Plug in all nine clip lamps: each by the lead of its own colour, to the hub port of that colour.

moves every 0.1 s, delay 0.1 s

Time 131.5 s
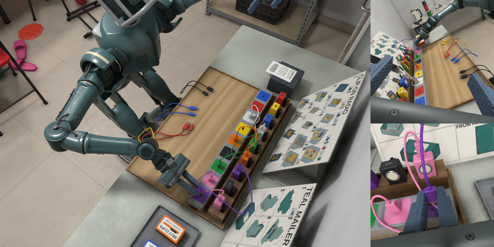C558 R514751344576545453448500415015e397726381 L571696508442520421444561556110e543716586

hold
hold
hold
hold
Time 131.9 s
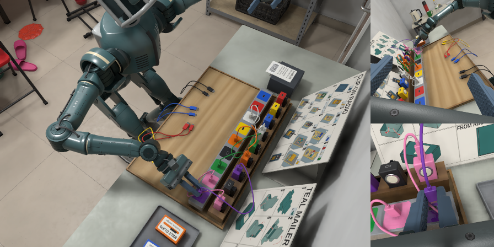C558 R514751344576545453448500415015e397726381 L571696508442520421444561556110e543716586

R502504499500500499500
R504508498501501498500e505499499
R503510498e505498499
R501507500
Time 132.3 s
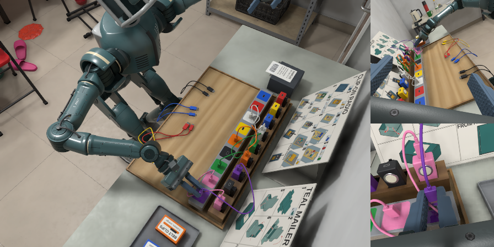C558 R515753343576544453447501415015e398726381 L571696508442520421444561556110e543716586

R500505503
R499502505
R499500504
R499501502
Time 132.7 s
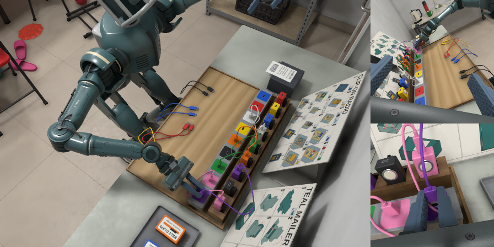C558 R515755344577544453447502415015e398726381 L571696508442520421444561556110e543716586

R500503501
R500505501
R500506501
R501507500
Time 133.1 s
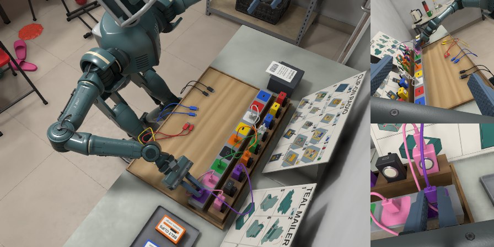C558 R515756345577543453447502415015e398727381 L571696508442520421444561556110e543716586

hold
hold
R501510500
R501514500
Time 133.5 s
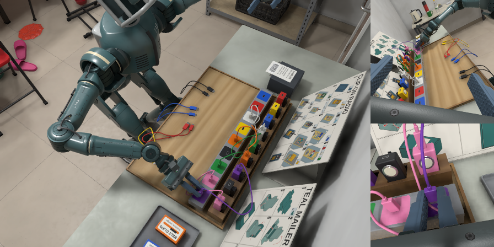C558 R515757345577543452447502415015e398727381 L571696508442520421444561556110e543716586

R500517500
R500518499
R501514499
R501509499
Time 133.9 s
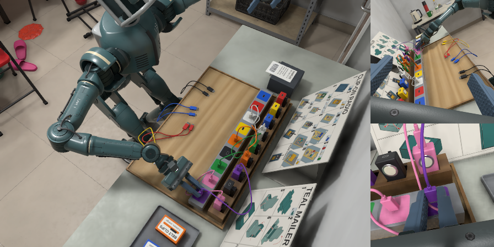C558 R515757345578541452447502415015e398728381 L571696508442520421444561556110e543716586

R501505500
R501503500
hold
R501502500
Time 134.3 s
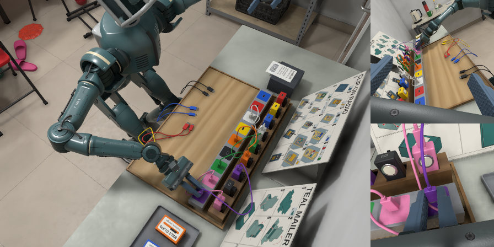C558 R515757345577543452447502415015e398727381 L571696508442520421444561556110e543716586

hold
hold
R500506500
R500509500
R500514500
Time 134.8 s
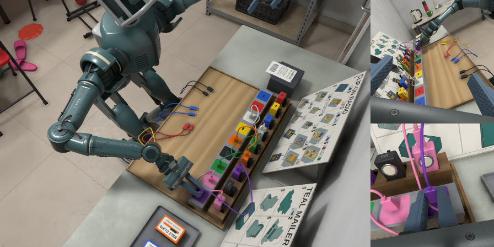C558 R515757345577542452447502415015e398727381 L571696508442520421444561556110e543716586

R500518500
R500521499
R501522499
R501517499
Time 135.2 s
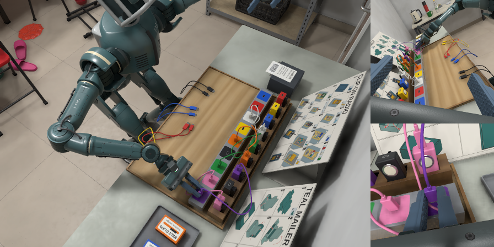C558 R515757345578540452447502415015e397728381 L571696508442520421444561556110e543716586

R500508500
R500503500
R501500500
R501499500
